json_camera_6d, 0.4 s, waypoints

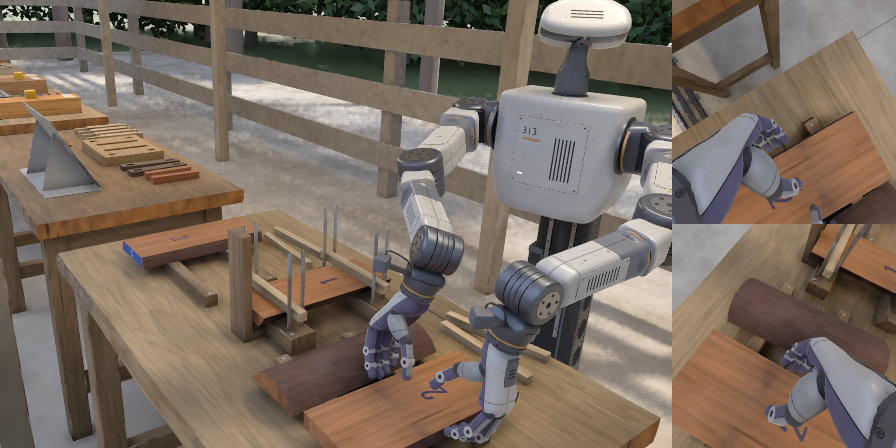R 91 249 1037, 0 98 -20, -58 16 80, 64, tips 15 7 124, 21 86 126, 4 86 125, -13 87 122, -28 88 109. L 167 277 931, -64 46 62, -31 -89 34, 56, tips 15 -12 125, 21 -82 126, 4 -83 125, -13 -83 122, -27 -85 109. Base. Camera 688, 3 -93 -35
{"right": {"position": [0.091, 0.249, 1.037], "rotation": [-0.813, -0.114, -0.571, -0.582, 0.161, 0.797], "gripper": 0.064, "thumb": [0.015, 0.007, 0.124], "index": [0.021, 0.086, 0.126], "middle": [0.004, 0.086, 0.125], "ring": [-0.013, 0.087, 0.122], "little": [-0.028, 0.088, 0.109]}, "left": {"position": [0.167, 0.277, 0.931], "rotation": [-0.705, -0.024, -0.708, -0.311, -0.888, 0.339], "gripper": 0.056, "thumb": [0.015, -0.012, 0.125], "index": [0.021, -0.082, 0.126], "middle": [0.004, -0.083, 0.125], "ring": [-0.013, -0.083, 0.122], "little": [-0.027, -0.085, 0.109]}, "base": [0.000, 0.000, 0.000]}

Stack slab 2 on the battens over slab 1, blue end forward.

{"right": {"position": [0.097, 0.276, 1.037], "rotation": [-0.816, -0.109, -0.568, -0.579, 0.157, 0.800], "gripper": 0.071, "thumb": [0.015, 0.004, 0.124], "index": [0.021, 0.090, 0.125], "middle": [0.004, 0.090, 0.125], "ring": [-0.013, 0.090, 0.122], "little": [-0.027, 0.089, 0.109]}, "left": {"position": [0.163, 0.320, 0.949], "rotation": [-0.709, -0.025, -0.705, -0.307, -0.888, 0.341], "gripper": 0.056, "thumb": [0.015, -0.012, 0.125], "index": [0.021, -0.082, 0.126], "middle": [0.004, -0.082, 0.126], "ring": [-0.013, -0.083, 0.122], "little": [-0.027, -0.085, 0.109]}, "base": [-0.001, 0.001, -0.001]}
